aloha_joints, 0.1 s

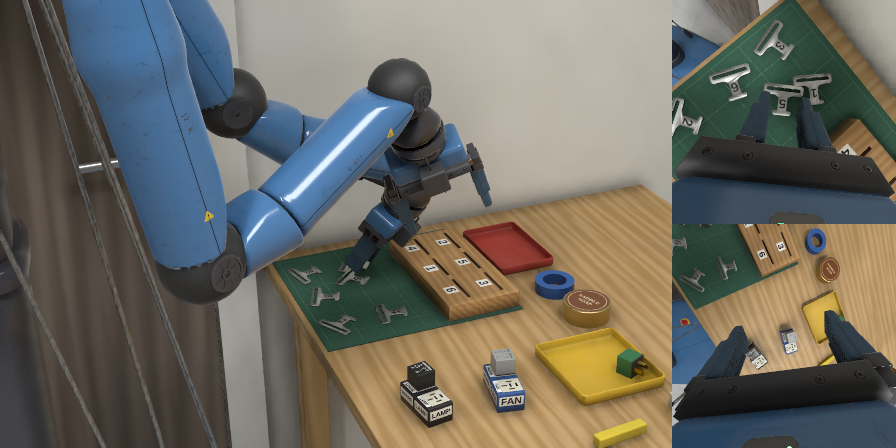R joints -30 4 113 5 -89 126, 477 34 253, 36 31 -88, 93 -14 33, 94. L joints 2 17 55 -22 -98 -44, 422 313 45, -42 36 -84, 68 73 -3, 35. Torso joints 816. Camera 74 -1247 895, 17 88 -44, 98 -21 -4
[0.039, 0.302, 0.962, -0.388, -1.702, -0.762, 0.37, -0.521, 0.073, 1.964, 0.088, -1.549, 2.200, 1.00, 0.816]

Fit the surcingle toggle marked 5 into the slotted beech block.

[0.037, 0.330, 0.890, -0.394, -1.687, -0.697, 0.37, -0.520, 0.073, 1.964, 0.089, -1.549, 2.200, 1.00, 0.816]
